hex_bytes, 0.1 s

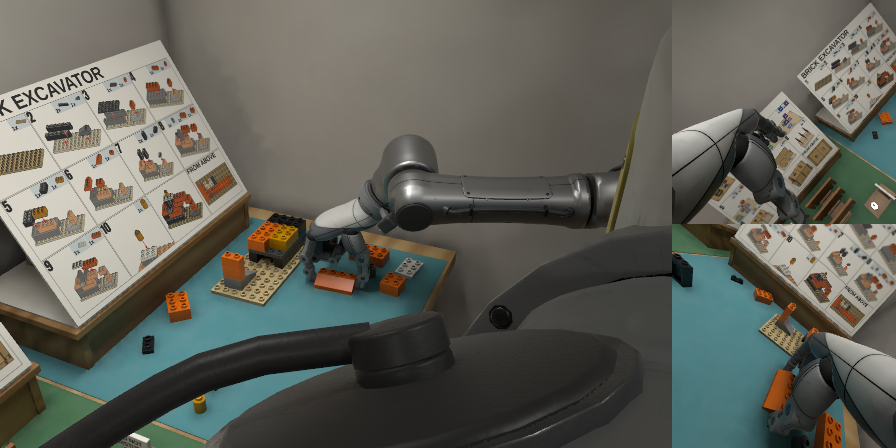R -5 566 807, 0 100 0, -94 0 34, 41, tips 12 10 134, 16 87 135, 7 47 80, -11 44 71. L -341 211 405, 0 100 0, 77 0 -63, 104, tips 9 10 133, 25 -112 135, 6 -113 135, -11 -113 131. Base. Camera 581, 0 50 87, 100 0 0

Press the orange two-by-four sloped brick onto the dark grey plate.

800800800800800800C3C80D89B7E681276C7E18008007E58007FC7F0800800800800800800000800800800800800800800800800800800800800800800
